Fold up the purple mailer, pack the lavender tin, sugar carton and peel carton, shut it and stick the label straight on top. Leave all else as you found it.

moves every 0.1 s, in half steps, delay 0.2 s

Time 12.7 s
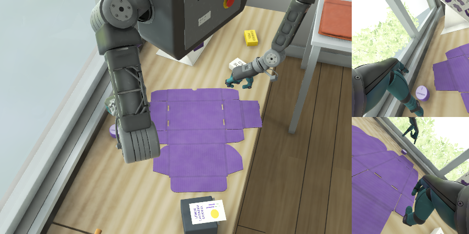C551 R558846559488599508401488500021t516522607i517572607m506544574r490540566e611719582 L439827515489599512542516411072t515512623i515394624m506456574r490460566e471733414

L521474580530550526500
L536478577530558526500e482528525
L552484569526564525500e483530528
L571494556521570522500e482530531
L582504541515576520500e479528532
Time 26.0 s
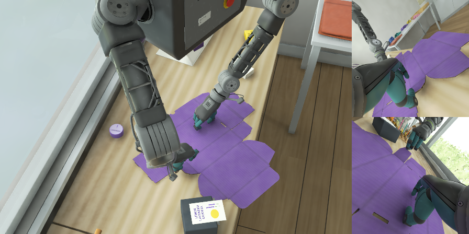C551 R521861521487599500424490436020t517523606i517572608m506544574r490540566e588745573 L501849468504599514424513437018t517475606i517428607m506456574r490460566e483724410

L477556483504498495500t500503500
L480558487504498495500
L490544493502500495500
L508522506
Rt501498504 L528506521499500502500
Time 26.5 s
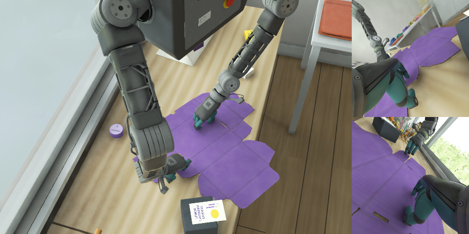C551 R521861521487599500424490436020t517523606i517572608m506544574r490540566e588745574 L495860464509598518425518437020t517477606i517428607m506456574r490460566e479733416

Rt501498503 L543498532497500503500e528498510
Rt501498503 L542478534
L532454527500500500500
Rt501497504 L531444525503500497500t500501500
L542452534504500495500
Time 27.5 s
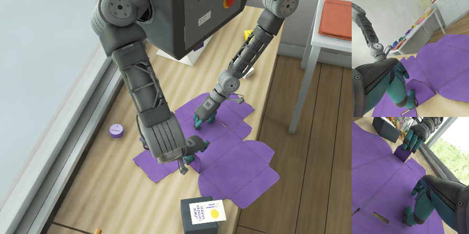C551 R521861521487599500424490436021t517522606i517572608m506544574r490540566e588745574 L516850482512597521425522437021t516479606i517428607m506456574r490460566e488730418

L529546524504500495500e496542544
L513534510e487532529
L501514503
Rt501497504 L475484506492500507500
L447456520484500517500t501500501e482474457
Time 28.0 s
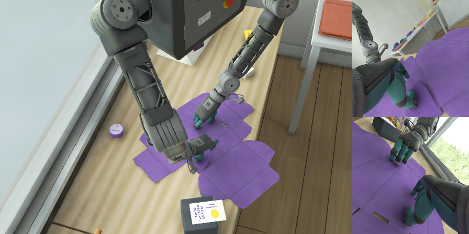C551 R521861521487599500424490436021t517522606i517572608m506544574r490540566e588745574 L523858487514596523426526438021t516478606i517428607m506456574r490460566e488738426

L419442529486500518500
L408446534492500512500
L398462533
L394474531
L392488531
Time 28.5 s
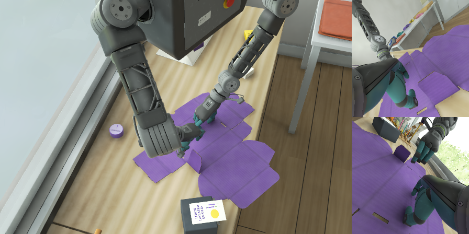C551 R521861521487599500424490436021t517522606i517572608m506544574r490540566e588746574 L501847495504599515424513437021t517478607i517428607m506456574r490460566e483733418

L391500528
L392516526
L394530523
L406540519
L418546516
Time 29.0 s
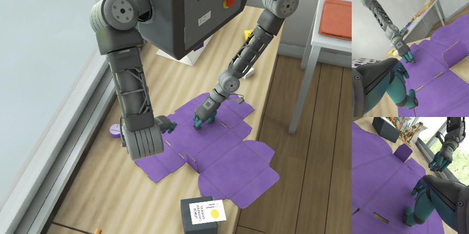C551 R521861521487599500424490436021t517522606i517572608m506544574r490540566e588745573 L477849501505599515424513437021t517478607i517428607m506456574r490460566e471740421

L444552512
L465556510
L485542504
L495520502
hold
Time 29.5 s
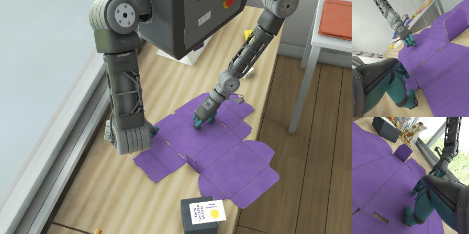C551 R521861521487599500424490436021t517522606i517572608m506544574r490540566e588745573 L464861504505599515424513437021t517478607i517428607m506456574r490460566e463749431

hold
hold
L499502497
Rt500497503 L503504497497498501500
L508506501
L513506506
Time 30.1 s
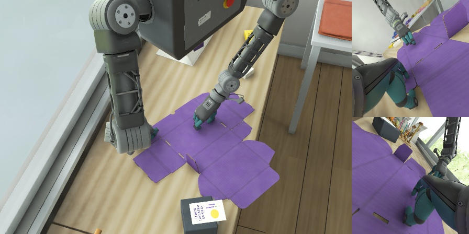C551 R521861521487599500424490436021t517522606i517572608m506544574r490540566e588745573 L464862504504599514424512436021t517478607i517428607m506456574r490460566e463749432

L508504506
L505502502
L504500502
L504494502
Rt501498504 L507484503
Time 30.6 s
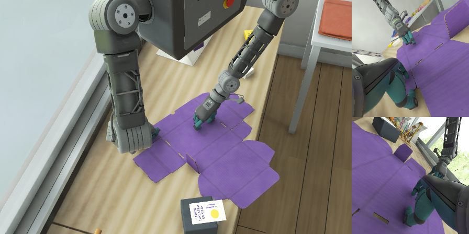C551 R521861521487599500424490436021t516522606i517572608m506544574r490540566e588745573 L465862505504599514424511436022t516479607i517428607m506456574r490460566e464749432

L508474506t500499499
L511466509
Rt501498503 L518462514
L523460517t500497498
L524462520
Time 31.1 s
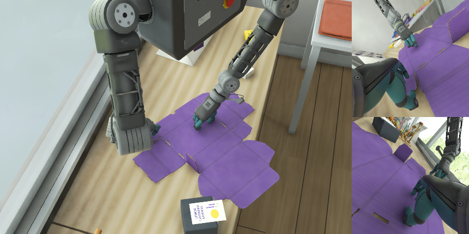C551 R521861521487599500424490436022t516521606i517572608m506544574r490540566e588745574 L466856506503599514424511436023t517480608i517428607m506456574r490460566e465747428

Rt501499503 L525468518
L517482512t500496498
Lt500496499
hold
hold
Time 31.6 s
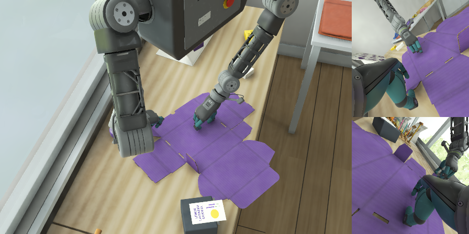C551 R521862521487599500424490436021t516522605i517572608m506544574r490540566e588745574 L470849508504599514424512436021t516478605i517428607m506456574r490460566e466744426

L488498488
L471498476503502499500t501498501
L461518474505502498500t501500501
L465542484504500495500t500502501
Rt502498504 L471556491504500495500
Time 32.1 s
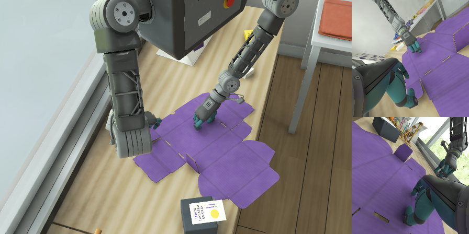C551 R521862521487599500424490436021t516522605i517572608m506544574r490540566e588746574 L466850505505599515424513437019t517476606i517428607m506456574r490460566e464744424

L474556495504500495500
L491540500
L510518513
L532504525499500502500
L542494534498500504500
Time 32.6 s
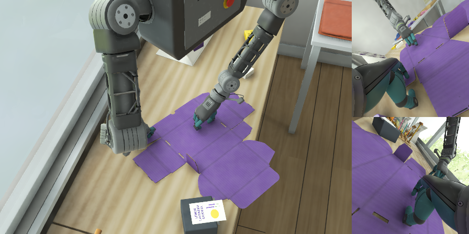C551 R521862521487599500424490436021t517522606i517572608m506544574r490540566e588746574 L462861505508598518424518437021t517478606i517428607m506456574r490460566e461749432

R502512501499502502500 L542472534499500502500
L530452526501500498500e521488483
Rt501497504 L533448528502500495500
L544456535504500495500
L553472543504500495500
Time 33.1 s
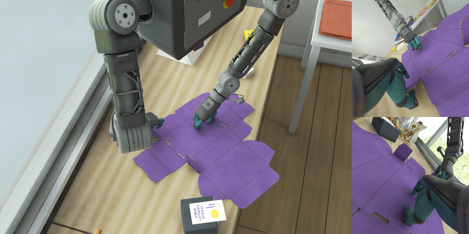C551 R521861521487599500423490436021t517522606i517572608m506544574r490540566e588745573 L472853513508598518424518437021t517478606i517428607m506456574r490460566e466748431

L557492545504500495500
L554516546504500495500
L547532541504500495500
L537542530504500495500
L524544520
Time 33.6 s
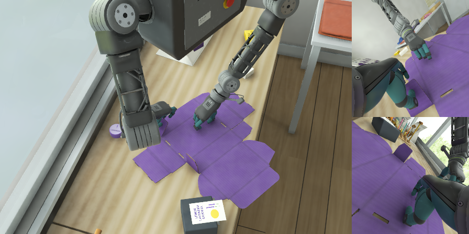C551 R521861521487599501423490436021t517522606i517572608m506544574r490540566e588745573 L485853524512597522425523438021t517478606i517428607m506456574r490460566e471751437

L513530510501500498500e492512527
L505508498e488502503
L507480466492500507500e491482457
Rt501497503 L515458437487500514500
L513448416487500514500
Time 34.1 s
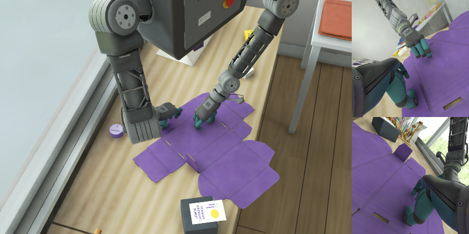C551 R521861521487599501423490436021t517522606i517572608m506544574r490540566e588745573 L490856523511597520425521437021t516478606i517428607m506456574r490460566e470752440

L500454412492500512500
L484466409
Rt501497504 L472476406
L458486407
L450496410
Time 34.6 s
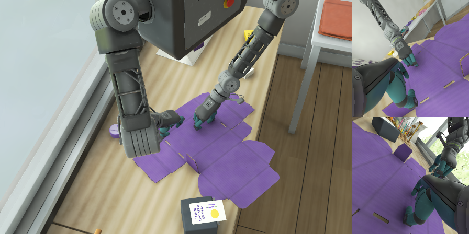C551 R521861521487599500423490436021t516522606i517572608m506544574r490540566e588745573 L488847503504599515424513437021t516478606i517428607m506456574r490460566e469739420

L444508416
L437518419
L436524423
L439528427
Rt502497504 L448534440
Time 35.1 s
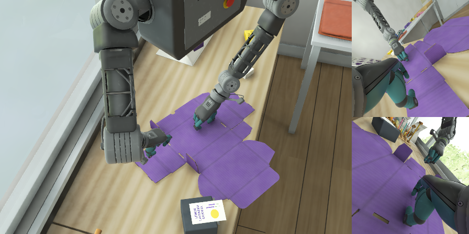C551 R521861521487599500423490436021t516522606i517572608m506544574r490540566e588745573 L473850480504599515424513437021t516478606i517428607m506456574r490460566e460732411

L461540454
L476548474
L490550487
L496536498
hold
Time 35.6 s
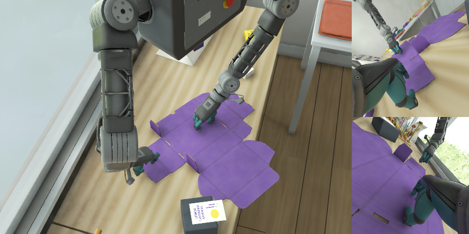C551 R521861521487599501423490436021t517522606i517572608m506544574r490540566e588745573 L466860472504599516424513437021t516478606i517428607m506456574r490460566e458736415

hold
hold
Rt502496503 L501500498497500501500
L504504500
L507506503497500501500
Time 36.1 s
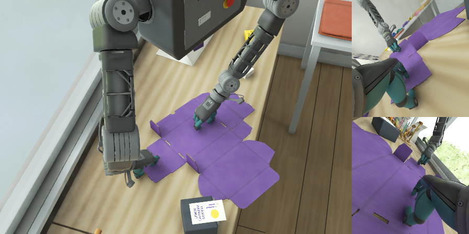C551 R521861521487599500423490436021t517522606i517572608m506544574r490540566e588745573 L466862472504599515424512437021t516478606i517428607m506456574r490460566e459737416

L510506507
L510504507
L505502502
L504496502t500500501
Rt501498503 L505488504
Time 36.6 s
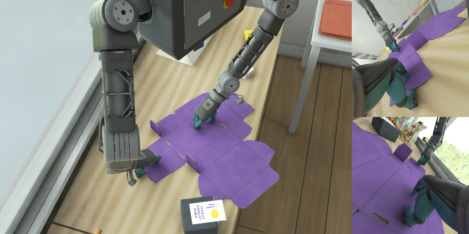C551 R521861521487599501423490436022t517521606i517572608m506544574r490540566e588745573 L467862472503599513424511436021t516478606i517428607m506456574r490460566e459737416

L506478505
L509470509t501499500
L517464512
L521460516
Rt502498503 L526458520t499496498
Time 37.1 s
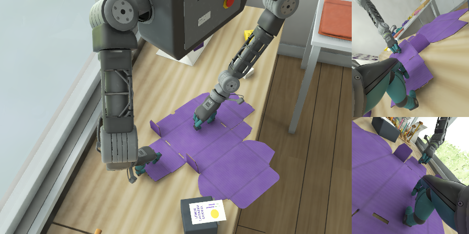C551 R521862521487599501423490436022t517521605i517572608m506544574r490540566e588745573 L468857473503599513424511436024t517481608i517428607m506456574r490460566e458734413

L530460522t499495497
L527470519t499494497
Rt502499503 L518484513
Lt500494498
Rt501499503
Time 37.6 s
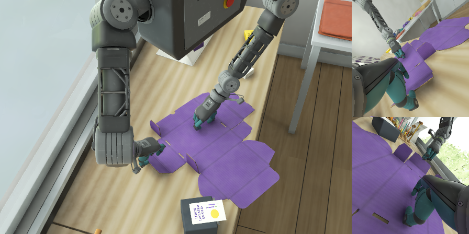C551 R521862521487599501424490436021t517522605i517572608m506544574r490540566e588745573 L472848476503599513424511436022t516480606i517428607m506456574r490460566e457729409

hold
hold
L485496489502500496500t501497500
L469494475t501497501
L458516470503500497500t500500501
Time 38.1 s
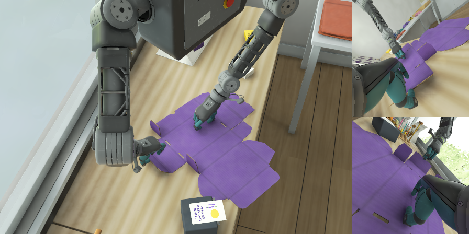C551 R521862521487599500423490436021t516522605i517572608m506544574r490540566e588745573 L472848476504599514424512436019t516476605i517428607m506456574r490460566e456729408

L467546476504500495500t500503501
L473564486505500494500t500503501
L476562489505500494500
L490542498
Rt502498504 L509520510
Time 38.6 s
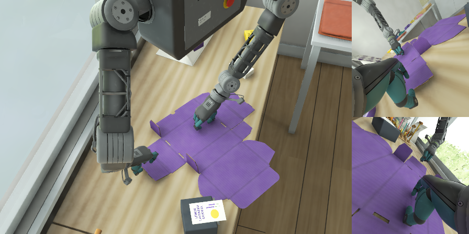C551 R521862521487599500423490436021t516522605i517572608m506544574r490540566e588745573 L464858471508598518424518437020t517478606i517428607m506456574r490460566e456736415

L531504523501500498500
L542494534504500495500
Rt502497503 L536466532e515488487
L525438522e505464465
L525418518e495450452
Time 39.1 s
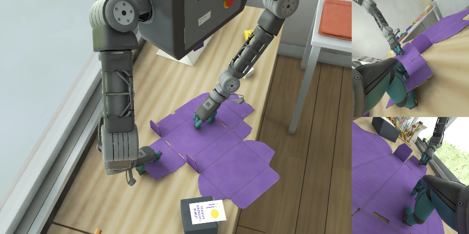C551 R521862521487599501423490436020t517523605i517572608m506544574r490540566e588745573 L471859477511597520425522437021t517478606i517428607m506456574r490460566e458738417

L534412526e491450457
L545420537e495460467
L551430543e500472480
R502512501 L558446548e510488491
L559458548
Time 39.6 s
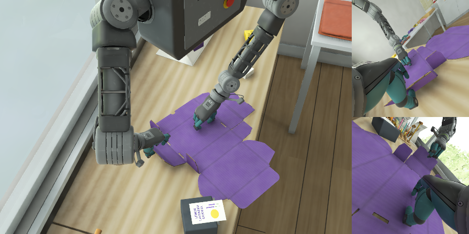C551 R521862521487599500424490436021t517522605i517572608m506544574r490540566e588745573 L480839485511597520425521437021t517478607i517428607m506456574r490460566e457727407

Rt501497504 L560472551
L556478547
L531468523497500503500
L503450497494500508500
L489438480491500509500
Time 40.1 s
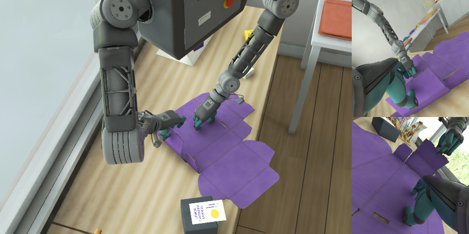C551 R521862521487599500423490436021t517522605i517572608m506544574r490540566e588745573 L493830496510598520425521437021t517478607i517428607m506456574r490460566e464728408

R503508499 L491446485492500507500
R513486486 L519486511495500506500
R529460474499498502500 L547532536
R556450472498498504500t501500500 L563564550
R571456483t499502498 L552576545
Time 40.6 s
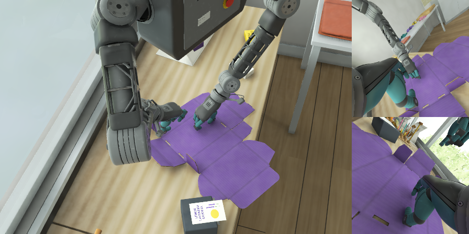C551 R523858518487599500424490436024t518519609i517572608m506544574r490540566e592743571 L496824496504599514424513436021t517478606i517428607m506456574r490460566e471724406

R582468488 L534588531
R592476491499500502500 L523596517
R595488499t500501499 L513600510497500501500e490554552
R592500506499500502500 L506594507
R588512513 L503580503499500502500
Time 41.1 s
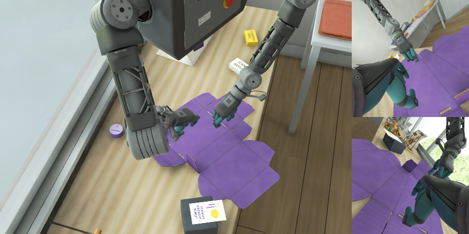C551 R544850516485599499424488436022t517521607i517572608m506544574r490540566e604731570 L505846504504599514424512436021t517478606i517428607m506456574r490460566e476738421

R582524517 L501564498
R563532515e490508513 L500546500
R543538511 L500532500
R521542507 L500522500
R507540499 L500514500
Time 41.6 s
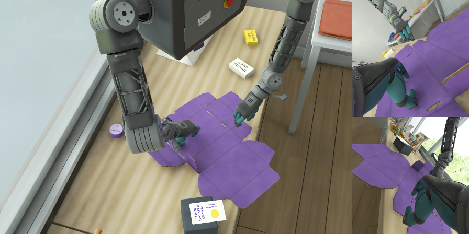C551 R562856519484599499424487436021t517522606i517572608m506544574r490540566e604731573 L505861504503599514424511436021t517478606i517428607m506456574r490460566e473746430

R498526499 L502510501
Lt500502502
R504502502 Lt500502503
hold
L502508501t501503503
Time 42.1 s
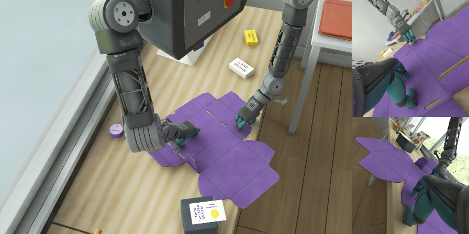C551 R563861519484599499424487436021t517522606i517572608m506544574r490540566e600735571 L505862504502599513424510436020t516477604i517428607m506456574r490460566e474746431

R499502502 Lt501503504
R497506501501500498500
R495508498 Lt501503504
R492508494 Lt501503505
R494506495i500501500 Lt502504505
R496504498t500499502
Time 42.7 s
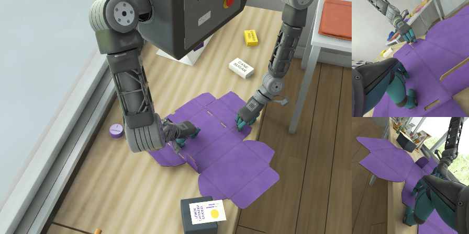C551 R563862518485599499424488436021t517522605i517571607m506544574r490540566e600735571 L505862504502599513424510436020t516478605i517428607m506456574r490460566e474746430

R496500498 L500510500
R495492498i499502501 Lt502504505
R493482497i500501500
R492472494
R487464490i500499500 Lt502504505
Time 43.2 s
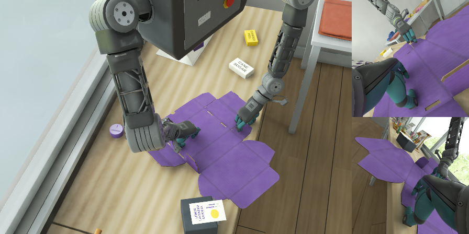C551 R562861518485599499424488436023t517520608i516573608m506544574r490540566e601734571 L505862504502599513424510436021t516478606i517428607m506456574r490460566e474746430

R482462486t500502499
R478460481 Lt501503505
R474460480t499505498
R478468481t499506498
R483484488t500506498
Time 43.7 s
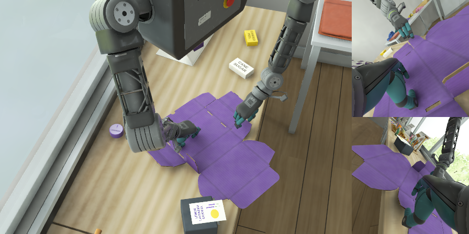C551 R560851516486599500424489436025t517518608i517572608m506544574r490540566e606728571 L505861504502599513424510436022t516479606i517428607m506456574r490460566e474746430

Rt501506498 Lt502502505
Rt501506499
hold
Rt501505500
R499500502 Lt502502504
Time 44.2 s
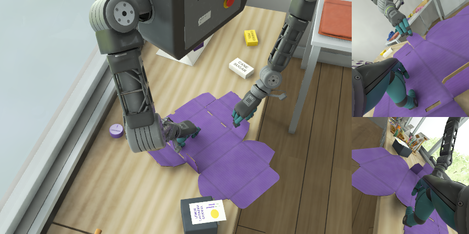C551 R558849515486599500424489436022t516521605i517572608m506544574r490540566e607727570 L505861504502599513424510436021t516479606i517428607m506456574r490460566e474746430

R513496515497500501500
R526502525497500503500t501504501
R531526529497500503500t500500501
R525548522496500505500t500497501 Lt502503504
R520560520495502506500
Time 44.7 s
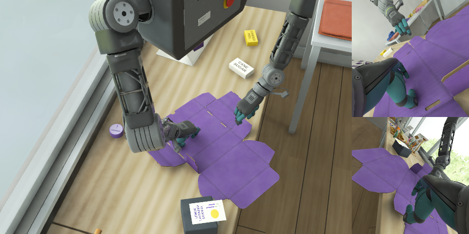C551 R562850518484599498424486436017t517526606i517572608m506544574r490540566e607727574 L505861504502599513424510436021t516478606i517428607m506456574r490460566e474746430

R514552513496500505500t500497500
R500534500
R481514485
R466502469502500496500
R457488463
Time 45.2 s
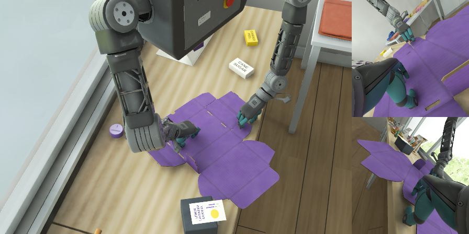C551 R562861519481598495425482437021t517522606i517572608m506544574r490540566e599736573 L505862504502599513424510436020t517478606i517428607m506456574r490460566e474746430

R460464467500500500500i500501500 Lt502503504
R468448473498500504500
R467448470496500505500
R454462460496500505500 Lt502504504
R446480454496500505500t499501500
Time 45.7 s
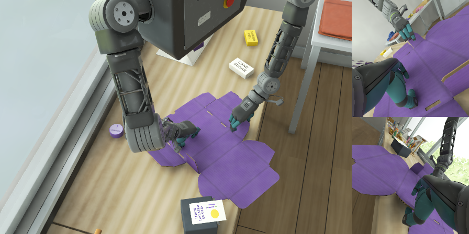C551 R552852510480598494425481437022t517521607i517572607m506544574r490540566e603732571 L505862504502599513424510436021t517478606i517428607m506456574r490460566e474746430

R444498453496500505500
R447520457496500505500
R453536464
R467546472498500505500
R480542482t500501499 Lt501503504
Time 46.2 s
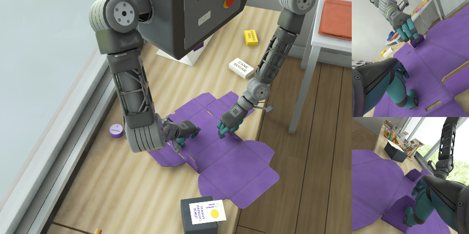C551 R540854500476597491426476438022t516521607i517572607m506544574r490540566e597739564 L505862504502599513424510436021t517478606i517428607m506456574r490460566e474746430

R492524494497500501500
R495498511502500496500
R490468542510500487500t501500501
R485446572515500481500t501500501
R487440593511500485500
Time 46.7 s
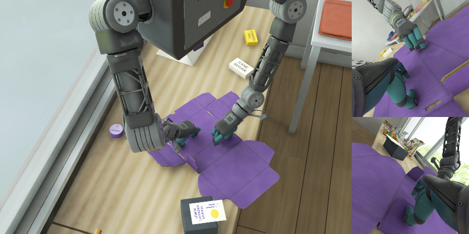C551 R536856501478597493425479437021t516522606i517572607m506544574r490540566e595741563 L505862504502599513424510436020t517477606i517428607m506456574r490460566e474746430

R485452603 Lt502504504
R487466608t500499500
R488482611502500501500
R490496610
R492508610
